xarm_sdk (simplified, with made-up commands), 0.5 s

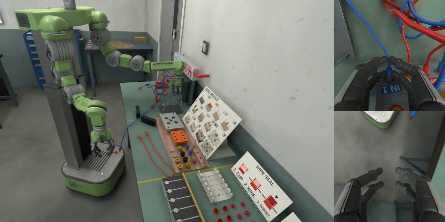R 404 -422 48, 0 1 -100, 82 57 0, 27, tips 18 -21 147, 18 21 146, -18 22 146, -18 -21 146. L 623 333 72, -4 18 -98, -45 88 18, 1, tips 19 6 147, 18 -11 148, -18 -11 146, -18 11 146. Base. Camera 849 -1052 756, -18 83 -52, 97 24 6
right.set_servo_cartesian([403.8, -422.3, 48.4, 179.8, -0.4, 124.6])
right.set_gripper_position(180)
right.move_thumb(18.2, -21.5, 146.6)
right.move_index(18.4, 21.2, 146.4)
right.move_middle(-18.4, 21.6, 146.4)
right.move_ring(-18.4, -21.4, 146.5)
left.set_servo_cartesian([623.4, 333.3, 71.7, 169.8, 2.6, -153.3])
left.set_gripper_position(9)
left.move_thumb(18.6, 6.4, 146.8)
left.move_index(18.4, -10.8, 147.7)
left.move_middle(-18.4, -11.2, 145.7)
left.move_ring(-18.4, 11.0, 146.1)
base.move(0.0, 0.0, 0.0)

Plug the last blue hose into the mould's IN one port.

right.set_servo_cartesian([404.8, -422.1, 47.9, 179.9, -0.4, 124.6])
right.set_gripper_position(178)
right.move_thumb(18.2, -22.0, 147.0)
right.move_index(18.4, 21.5, 146.4)
right.move_middle(-18.4, 21.7, 146.6)
right.move_ring(-18.4, -21.7, 146.5)
left.set_servo_cartesian([634.0, 338.4, 73.7, 170.0, 3.2, -153.2])
left.set_gripper_position(3)
left.move_thumb(18.6, -22.6, 127.9)
left.move_index(18.4, 30.5, 118.8)
left.move_middle(-18.4, 26.5, 121.2)
left.move_ring(-18.4, -26.8, 120.7)
base.move(-0.1, -0.1, 0.0)
